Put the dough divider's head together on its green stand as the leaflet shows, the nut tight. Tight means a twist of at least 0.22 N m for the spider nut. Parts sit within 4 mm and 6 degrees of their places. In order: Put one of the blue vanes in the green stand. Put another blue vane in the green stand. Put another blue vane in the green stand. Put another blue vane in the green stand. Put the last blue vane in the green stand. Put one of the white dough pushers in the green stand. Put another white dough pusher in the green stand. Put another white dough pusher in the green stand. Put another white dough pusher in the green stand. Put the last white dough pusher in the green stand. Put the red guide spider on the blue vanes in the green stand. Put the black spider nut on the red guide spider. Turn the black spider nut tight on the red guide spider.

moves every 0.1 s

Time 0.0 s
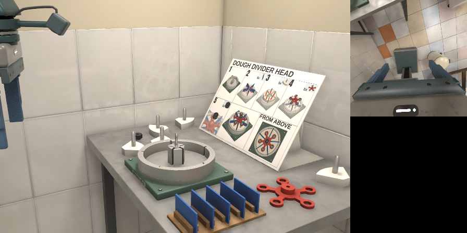C517 R440541366500600500524500403110e362440365

hold
B503500501
B511500504
B522500509
B532500514
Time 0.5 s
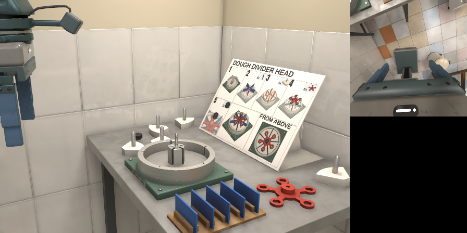C517 R446541370500600500525500403110e367440366

B542501518
B550501521
B557501522
B562501524
B565502527
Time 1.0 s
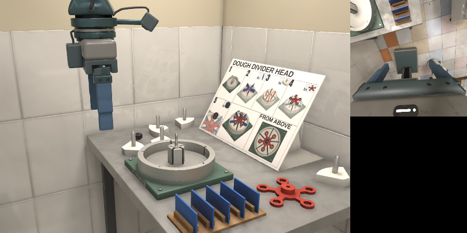C517 R473541387500600500534500406110e393440376

R500500501 B566502527
B566502525
B564501524
B560501524
B555501522
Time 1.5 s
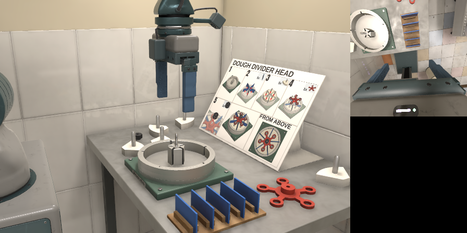C517 R503541411500600500542500409110e425440392

B548501520
B539501515
B529501511
B518500506
B508500502
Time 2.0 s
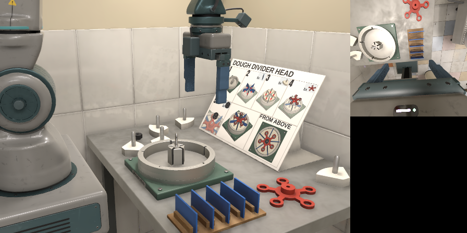C517 R517541423500600500547500412110e442440402

hold
hold
hold
hold
R497498494500492500460
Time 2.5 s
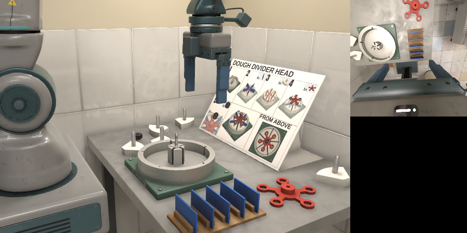C517 R517541423500600500548500412110e442440402

R494498489500484500460
R493506486500482500460
R494516486500482500460
R495521487500481500461
R494521488500481500500
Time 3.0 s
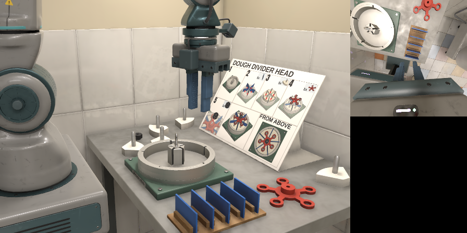C517 R513547415500600500575500434022e441439401

R494521489500481500500
R495522489500481500500
R496522490500481500500
R496522491500481500500
R495523491500481500500
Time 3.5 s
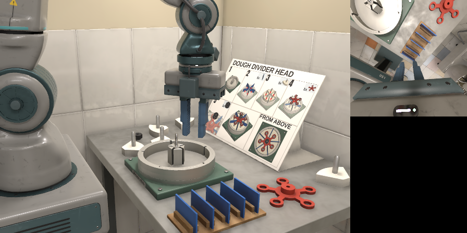C517 R510560410500600500594500466022e446440402

R495523491500481500500
R496523492500481499500
R497523493500481499500
R497523493500481500500
R497524494500481500500
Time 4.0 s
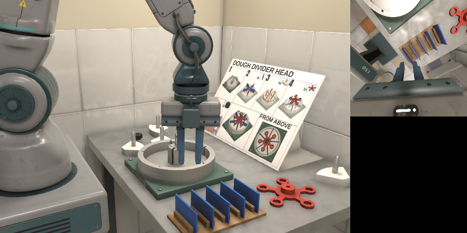C517 R508572406500600500600500501022e455442403

R497524494500481500500
R497524495499481500500
R498524496500481500500
R499524497500481500500
R499523497500482500500
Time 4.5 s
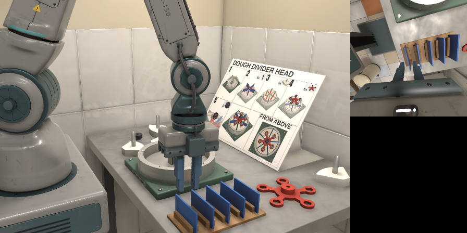C517 R507586404500600500593501537022e469447402

R499520499500485499500
R499511500500492499500
R500503500500497500500
hold
hold
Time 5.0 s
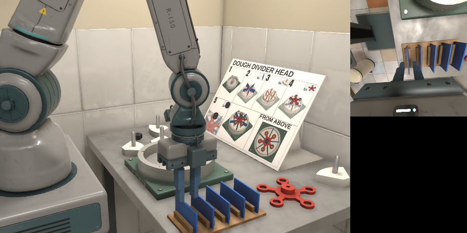C517 R507590403500600500588500547022e475449401

R499504500
R498509499
R499516499
R500520499
R500516500
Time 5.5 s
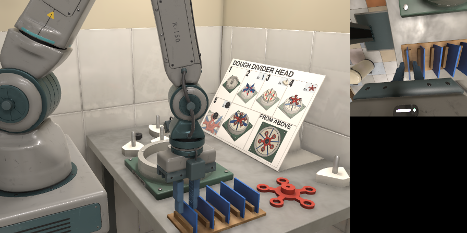C517 R507597403500600500588500547022e481453402

R500510500
R500504500
hold
R500500500
hold
R500500500500500500478
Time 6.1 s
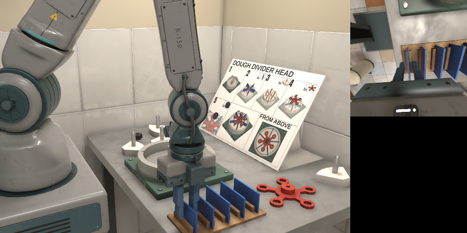C517 R507599403500600500588500547022e484455402

hold
hold
hold
R500498500
R500489501500499500500
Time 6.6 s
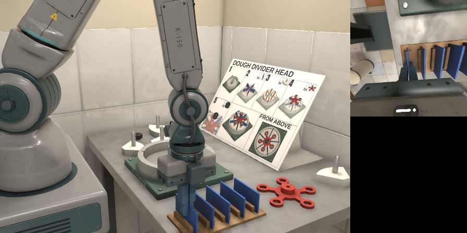C517 R507598403500600500588500547003e484455402

R499478503500497500500
R496469515500491500500
R492466529500486500500
R489470540500483500500
R487476545500481500500
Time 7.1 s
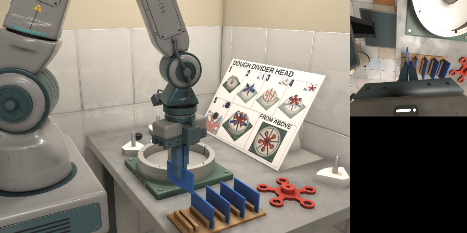C517 R504584414501600500578500563003e466446405

R487481548500481501500
R486483550501481501500
R486486551501481500500
R486489551501481500500
R486492552500481500500
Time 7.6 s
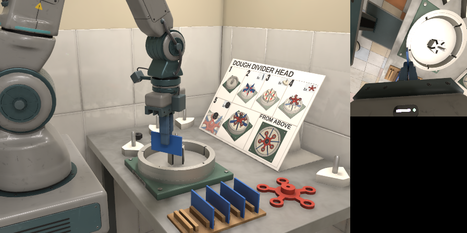C517 R496575442500600500550500587003e457443411

R487495552500481500500
R487501552501482500500
R487506549501483501500
R491513536500485501500
R495516521501489500500
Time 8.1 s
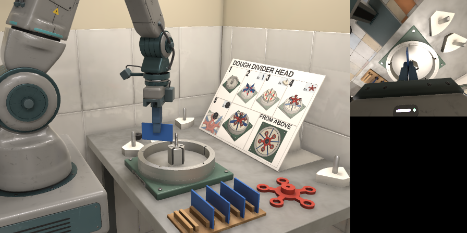C517 R489578469500600499517501599003e462447422

R498511508
R499504501
R500500499500500500500
R500500500
hold
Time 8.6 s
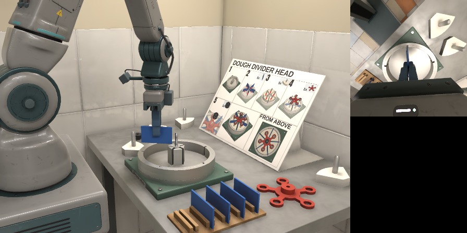C517 R488580470500600500514500599003e465449425

R499501500
R499503500
R499505500
R500507500
R501509499
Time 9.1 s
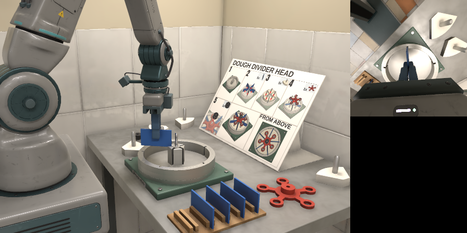C517 R488582470500600500514500599003e466450426

R502511499
R501512500
R500513500
R500516500
R500517500
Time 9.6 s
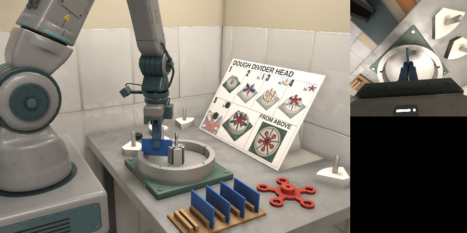C517 R489590470500600500514500599003e470453431

R500514500
R500510500
hold
R500501500
hold
hold
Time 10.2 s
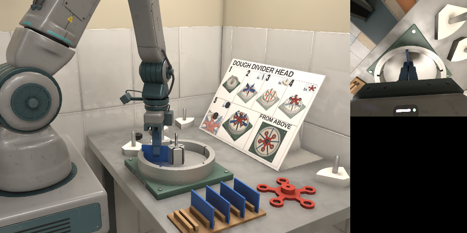C517 R488594470500600500514500599003e472456434

R500500500500500500519
hold
R500499500
hold
R500498500
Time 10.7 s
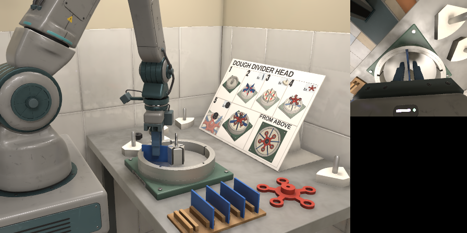C517 R488593470500600500514500599022e472456434

R500489499500501500500e492493493
R502478496500503500500e486487484
R507472483500509500500e485483475
R513473470500515500500e485483469
R517480460500518500500e487486469
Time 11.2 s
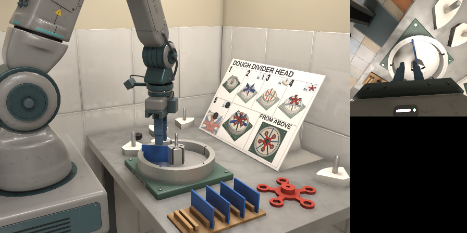C517 R493581461500600501531499595022e466449424

R519487455500519500500e490490473
R521493453500519501500e494493477
R522496452499518501500e498496480
R521499453499518500500
R520501453500519500500
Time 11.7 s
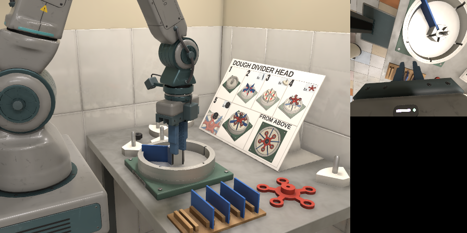C517 R503579437500600500559500581022e463445411

R521505452500519500500
R521509453499519500500
R520513455499518500500
R518517459499517499500
R514520470499515499500
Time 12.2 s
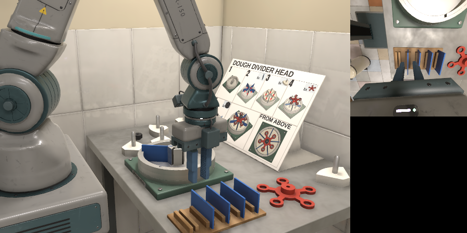C517 R514585411500600500585500553022e472448404

R508520483500511500500
R503513494500505500500
hold
R499500500
hold
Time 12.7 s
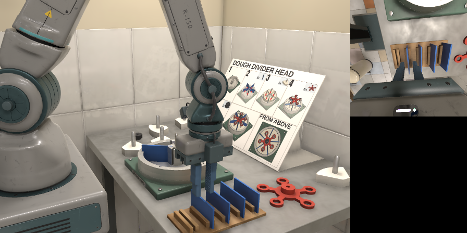C517 R516590408500600500588500547022e478452403

R500501500
R499504500
R499509500
R499516500
R500520500
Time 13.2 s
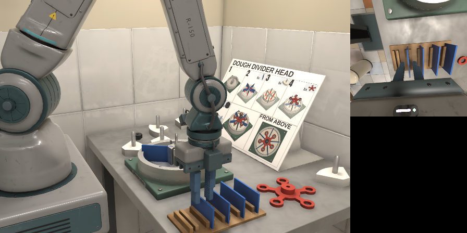C517 R515594408500600500588500547022e482454403

R500516500
R500510500
hold
R500501500
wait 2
R500500500500501500478
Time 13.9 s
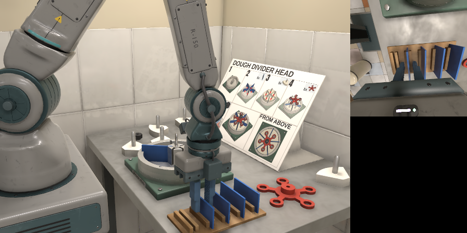C517 R515599408500600500588500547022e487457404

hold
hold
hold
R500494500
R500484500500501500500
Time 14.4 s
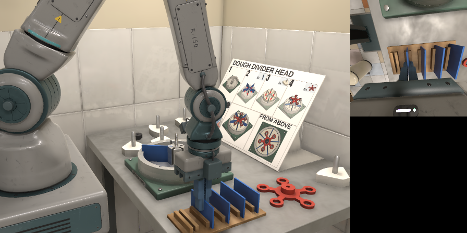C517 R516598408500600500589500546003e486456404

R497475505500506500500
R494470514500512500500
R491471522500517500500
R489475528500518500500
R487480532500518501500
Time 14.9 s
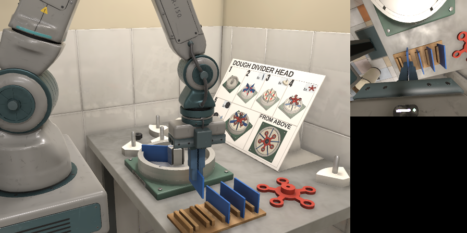C517 R512584417501600500597499525003e470448408

R486483534500518501500
R486486535500518500500
R485488535500518500500
R485491536500518500500
R485493537500519500500
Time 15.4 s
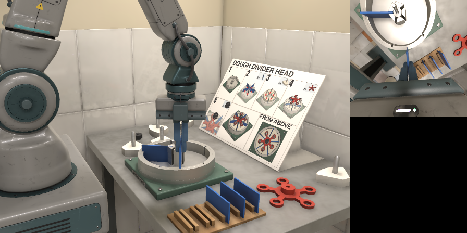C517 R504576436500600499600500491003e459445415

R485496537500519501500
R485500537501518501500e494502518
R487506532501517500500
R490512524500514500500
R495512514500510500500
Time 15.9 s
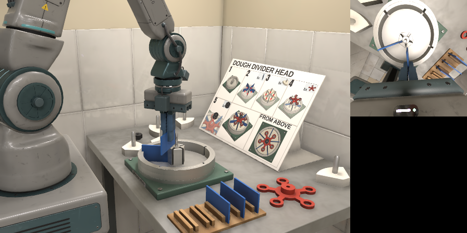C517 R496578454500600499591500459003e457446425

R499506505
hold
hold
hold
R500501500
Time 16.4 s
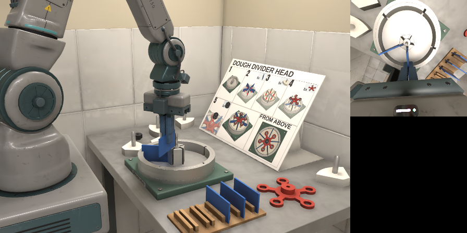C517 R496580455500600500590500456003e457447426

R500503500501500499500
R500505500
R500507500
R500510501
R501511501
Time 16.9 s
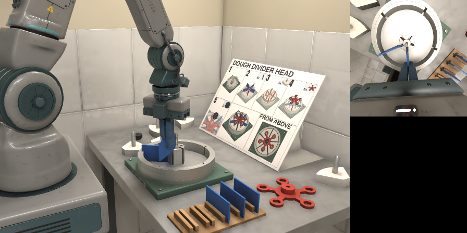C517 R496583455501600501590500456003e460448428

R501512501
R500513500
R500516500
R500517499
R500514499
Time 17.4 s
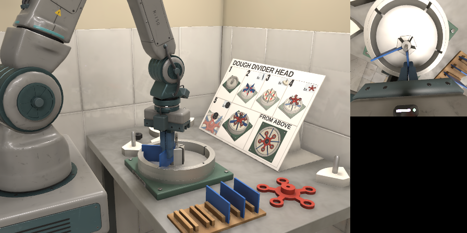C517 R496591455501600500590500456003e466452433

R500510500
R500505500
hold
hold
R500500500500500500519
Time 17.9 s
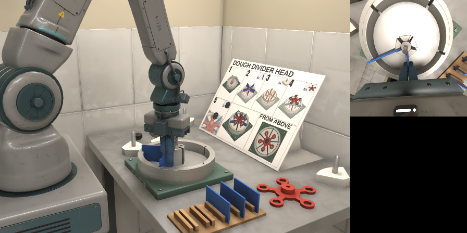C517 R496594455501600500590500456003e468454435

hold
hold
hold
R500494500500499500500
R500483499500498500500
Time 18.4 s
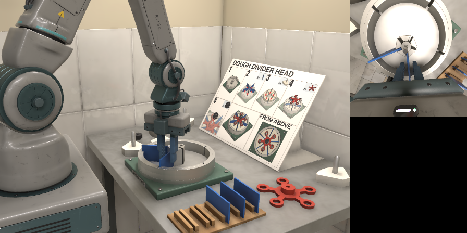C517 R496592455501600500590500457022e467453434

R504475494500494500500
R510472485500487500500
R516476477500483500500
R519483471500482500500
R521490468500482500500
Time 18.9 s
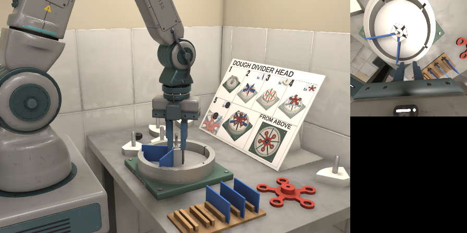C517 R503580444501600501598500482022e462447421

R523494467500482500500
R523497466500482500500
R522500466499482500500
R522504466499482500500
R522507467500482500500
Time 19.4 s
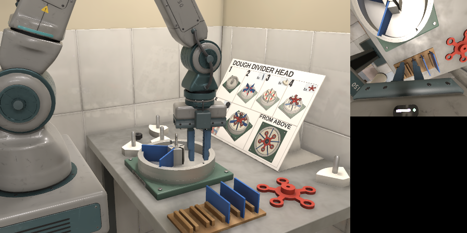C517 R516580426500600500599500516022e468447411

R522510468500482500500
R521515469499481500500
R517519476500483500500
R510522485500486500500
R505517492500491499500
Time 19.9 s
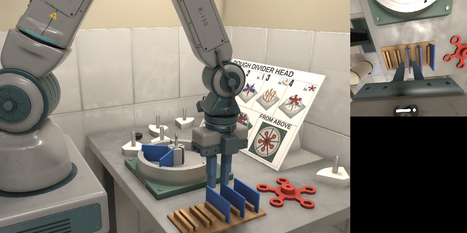C517 R524589413499600500589501545022e481453404

R502508497
hold
hold
hold
R499504500
R498509500
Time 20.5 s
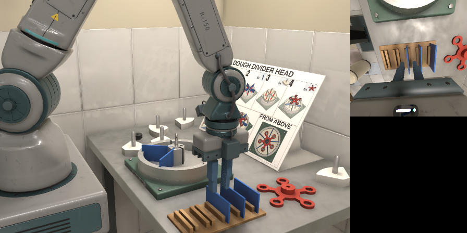C517 R525591413500600500589500546022e483455404

R499516500
R500520500
R501517500
R500510500
R500504500
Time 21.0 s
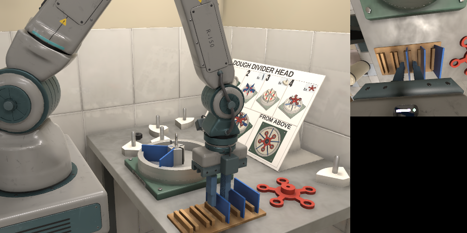C517 R524599413500600500589500546022e490459405

hold
R500500500
hold
R500500500500499500478
hold
hold
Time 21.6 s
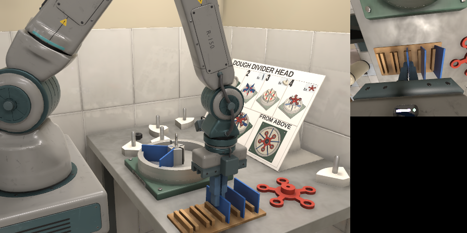C517 R524599413500600500588500547003e490460405

hold
R500498500
R499489500500501500500
R498478503
R494470514500502500500
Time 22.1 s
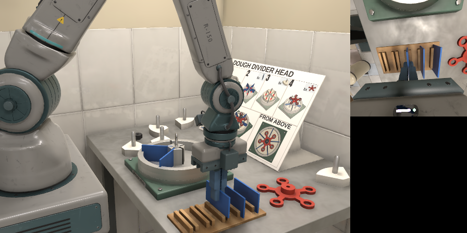C517 R524594413500600500589500546003e486456404

R491466527500504500500
R488466535499505500500e466482518
R486468538500505501500e467484517
R485470541500505501500
R485471542500505500500
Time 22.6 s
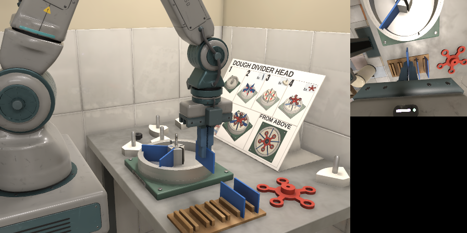C517 R517577432500600500592500538003e468447412

R485472543500505500500
R484475544500505501500
R484478545500504501500
R484481547501504500500
R483486548501505500500
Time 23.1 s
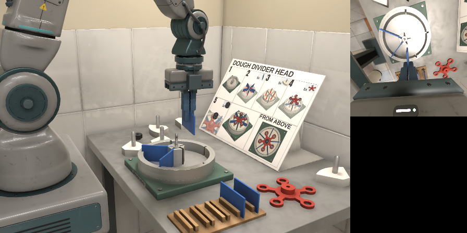C517 R509563456500600500595500530003e458444417

R483493548500505500500
R484506547500505500500
R485519543500505500500
R489532531501505500500
R494538519501504500500
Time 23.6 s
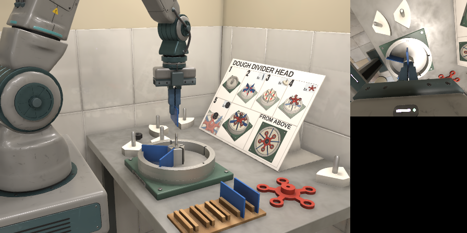C517 R500569479500600499598500520003e462449429

R497532508501503500500
R499521502
R499510499500501500500
hold
R501500500
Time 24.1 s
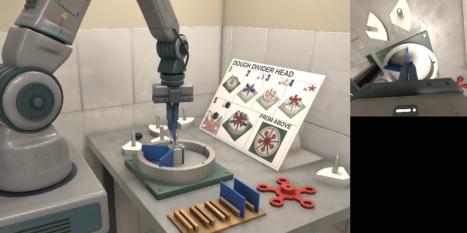C517 R499580482500600500599500517003e466453436

hold
hold
R500501500
R500503500
R500506500
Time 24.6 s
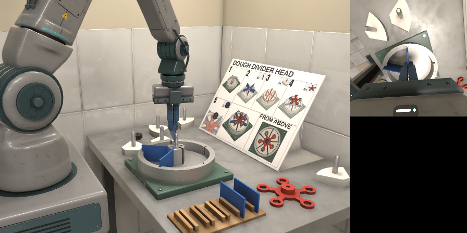C517 R500581482500600500598500517003e466454436

R500508499
R500509499
R500510499
R500512499
R500513499
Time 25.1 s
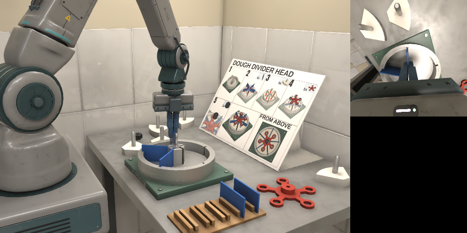C517 R500586481500600500598500517003e469456439

R500516500
R500518500
R500515500
R500510500
hold
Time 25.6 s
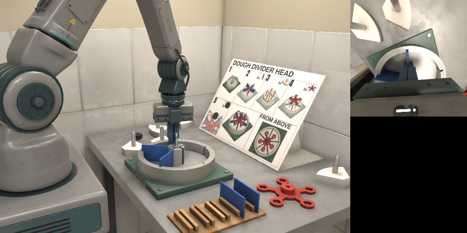C517 R500594481500600500598500517003e472460443

hold
hold
R500500500500500500519
hold
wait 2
R500498500
